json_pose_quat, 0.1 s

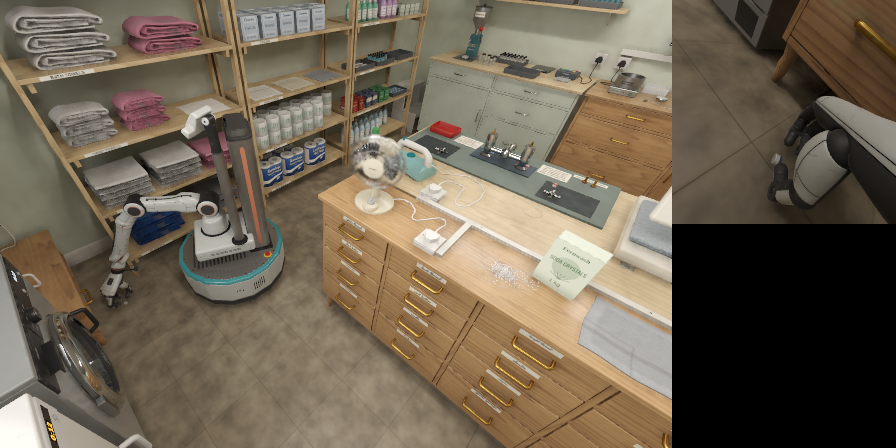R 691 51 28, -4 4 -100, 65 76 1, 19, tips 23 38 154, 24 95 156, 9 62 106, -14 57 94, -31 56 85. Base. Camera -112 1507 1662, -27 -69 -66, -94 35 2
{"arm": {"position": [0.691, 0.051, 0.028], "rotation": [0.025, -0.344, -0.939, -0.012], "gripper": 0.019, "thumb": [0.023, 0.038, 0.154], "index": [0.024, 0.095, 0.156], "middle": [0.009, 0.062, 0.106], "ring": [-0.014, 0.057, 0.094], "little": [-0.031, 0.056, 0.085]}, "base": [0.000, 0.000, 0.000]}

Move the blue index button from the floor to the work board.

{"arm": {"position": [0.692, 0.050, 0.027], "rotation": [0.029, -0.343, -0.939, -0.013], "index": [0.024, 0.096, 0.156], "little": [-0.030, 0.056, 0.085]}}
